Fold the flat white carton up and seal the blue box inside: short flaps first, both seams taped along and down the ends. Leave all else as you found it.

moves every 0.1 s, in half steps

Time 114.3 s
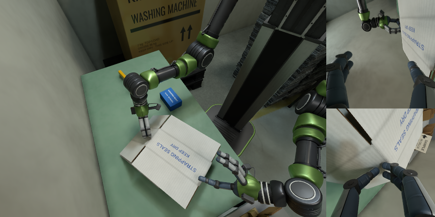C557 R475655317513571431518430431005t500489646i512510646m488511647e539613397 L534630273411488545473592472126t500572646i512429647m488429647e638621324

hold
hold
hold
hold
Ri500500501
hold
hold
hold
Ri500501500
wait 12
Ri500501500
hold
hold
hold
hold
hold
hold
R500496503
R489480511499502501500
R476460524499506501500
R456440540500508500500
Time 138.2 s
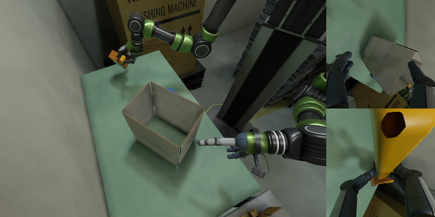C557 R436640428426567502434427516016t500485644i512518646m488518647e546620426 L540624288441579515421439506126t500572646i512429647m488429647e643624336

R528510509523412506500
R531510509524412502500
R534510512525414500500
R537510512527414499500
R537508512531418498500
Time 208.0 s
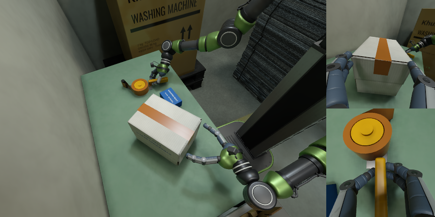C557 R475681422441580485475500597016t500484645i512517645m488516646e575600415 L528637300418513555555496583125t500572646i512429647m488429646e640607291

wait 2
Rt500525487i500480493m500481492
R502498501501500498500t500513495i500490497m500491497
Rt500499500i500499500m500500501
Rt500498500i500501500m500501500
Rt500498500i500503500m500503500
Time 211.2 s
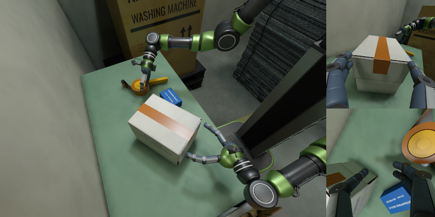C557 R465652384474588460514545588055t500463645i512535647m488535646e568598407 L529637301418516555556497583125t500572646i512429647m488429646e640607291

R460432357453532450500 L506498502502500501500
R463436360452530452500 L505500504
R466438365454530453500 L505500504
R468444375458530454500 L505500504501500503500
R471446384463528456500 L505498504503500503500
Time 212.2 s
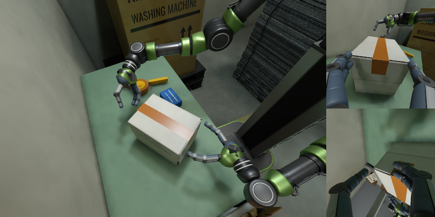C557 R455635346495571429561558554055t500463645i512535647m488535646e554589397 L530637302418514555556496583125t500572646i512429647m488429646e641607292

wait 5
R504498500
hold
hold
hold
R503500499 L502500501
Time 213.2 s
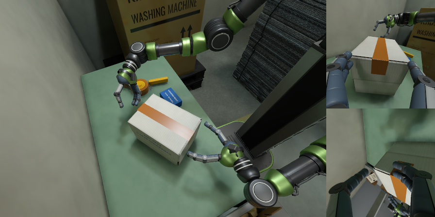C557 R455635346495571429561558554055t500463645i512535647m488535646e554589397 L530637302418514555556496583125t500572646i512429647m488429646e641607292

R503508499e496508499 L502510501e496510499
R503524499e496524499 L502526501e496526499
R503544499e496540500 L503544499e496542499
R502558501e494548500 L503560499e494550498
R502562501e494550500 L503564499e494554498
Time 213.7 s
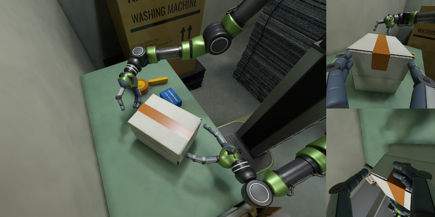C557 R455641345495571429561558554055t500463645i512535647m488535646e554595397 L530644302418514556556496583125t500572646i512429647m488429646e641613292

R502558501e496550500 L502560501e494554498
R502552501e496552499 L502552501e498554499
R504550501e498552499 L502550501e498554499
R504544500e498552499 L503544499e500554500
R504530500e500546500 L503532499e500546500
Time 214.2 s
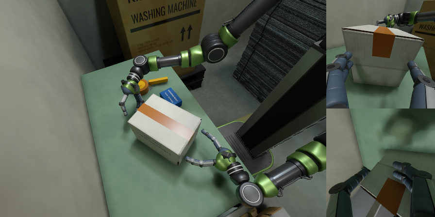C557 R455653346495571429561558554055t500463645i512535647m488535646e554606397 L530656302418514555556496583125t500572646i512429647m488429646e641624292

R503514499
hold
hold
hold
R510496495 L493500508
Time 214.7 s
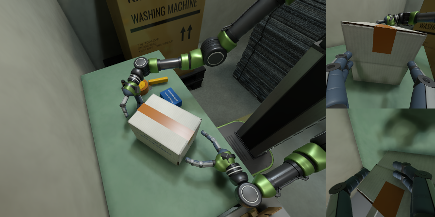C557 R455655346495571429561558554055t500463645i512535647m488535646e554610397 L530658302418514555556496583125t500572646i512429647m488429646e641628292

R518492492499500502500 L484500513
R526490488 L480500518
R526488488501500503500 L480500518
L487498512
R510494495
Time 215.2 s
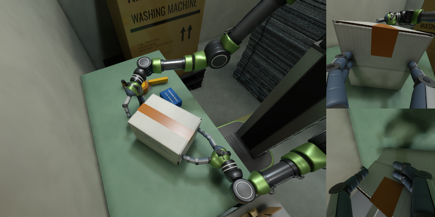C557 R459653344494571430560559554054t500463645i512535647m488534646e559613397 L526658305418514556556496583126t500572646i512429646m488429646e639628291

L497498503
hold
Rm500502501
Rm500503501
hold
Rm500504501 Li500501500
L497496501
R506496496m500505501 L500494500497500501500
R505490498 L500488500494500504500i500501501
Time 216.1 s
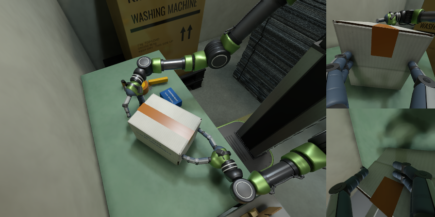C557 R459653344494571430560559555055t500463645i512535647m488535647e559613397 L526658305418514556556496583126t500572646i512429646m488429646e639628291

R505482498 L500480500490500509500i500501501
R505476498 L499474502487500512500i500501501
R505470498 L499468502483500517500
R506466496 L501466503478500519500
R506466496m500502500 L501464503472500524500
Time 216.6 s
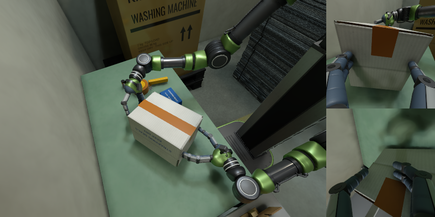C557 R459649344494571430560559554056t500463645i512535647m488536647e559614397 L526653305417512555556510582126t500573645i512429647m488429646e641628292

R506468496 L501466503468500528500
R506472496 L500472500466502534500
R506476496 L500478500464504540500t500499500
R507478494m500501500 L501480498462506543500
R508484495 L501486498459508546500t500498500
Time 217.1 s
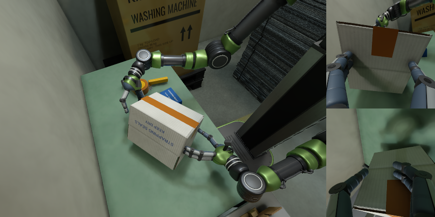C557 R459643344494571430560559554055t500463645i512535647m488536647e560614397 L526648305416504555550546573126t500573645i512430647m488429646e644628294

R509492493 L501496496457510550500
R509500493 L502504494455512551500
R509506493m500502500 L503510493455514551500
R510510491 L504512491455514551500i500500499
R510514491 L504514491454516549500t500498501
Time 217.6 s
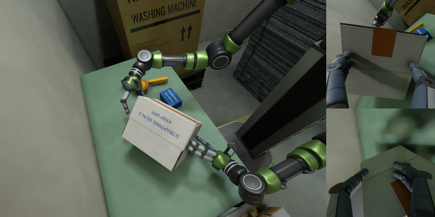C557 R460643343494571430560559554055t500463645i512535647m488535646e560614396 L527649304423493563532581548126t500573645i512430647m488429646e644628293

R510514491 L504514491452516548500i500499500
R510516491 L504514491450518547500t500497502i500499500m500500501
R512516490 L504514489450518547500
R512518490 L504514489449520545500
R512518490 L504512489449520543500
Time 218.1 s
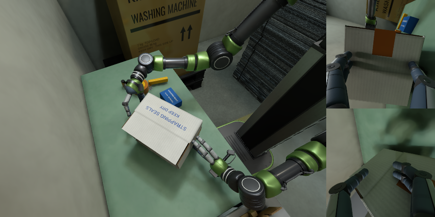C557 R461647341494571430560559554055t500463645i512535647m488535646e562615396 L528653302435495575506599512126t500574645i512429647m488429647e642628293

R512514490 L504508489448522542500t500496502
R512510490 L502504490446522540500t500495502
R511508489m500503501 L504500491445522539500
R511508489 L503498493443520538500
R511508489 L503498493443520536500t500494502
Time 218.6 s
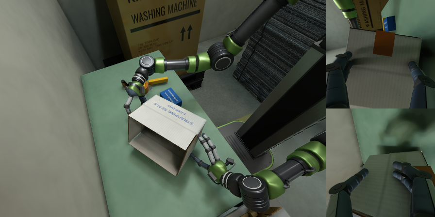C557 R463649340494571430560559554055t500463645i512535647m488535646e563616395 L530654299447511584479594474126t500574645i512429647m488429647e642628292

R512508492m500504501 L505498493442520536500
R512510492 L504498495440520533500t500493502
R510514491 L503502497439520532500m500501499
R510516491 L503504499439518530500
R510520491 L504508500440518529500
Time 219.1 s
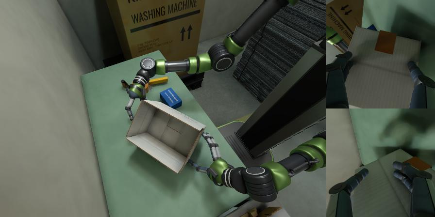C557 R464651339494571430560559555056t500463645i512535647m488537647e564616395 L530656298453537580456568442125t500572646i512429647m488429646e645628294

R510520491 L504508501441516527500t500495501
R509524493m500501500 L505514504441514525500
R509530493 L502520505444512524500
R507536494m500499500 L503528508449510521500m500500501
R507536494 L502528507454506521500
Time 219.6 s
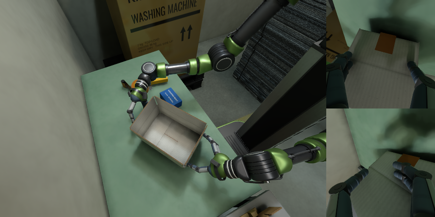C557 R464657338494571430560559555056t500463645i512535647m488537647e564616395 L531661297451560563442532425125t500571645i512429647m488429646e652628296

R506536496 L502530507461504519500t500497502m500501501
R506536496 L502530507467504520500
R506534496 L502530507472504517500
R506530496 L500528506478504513500t500498501
R506524496m500499500 L500522506483502511500
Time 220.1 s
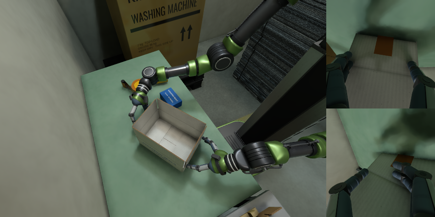C557 R464664338494571430560559555054t500463645i512535647m488534646e562615394 L532668298445567549439508421126t500572646i512429647m488429647e658628297

R505520498m500502501 L500516506488502508500
L500510506
Rm500505501
R503506499m500506501 L501504503
R497504501m500507501 L504502500
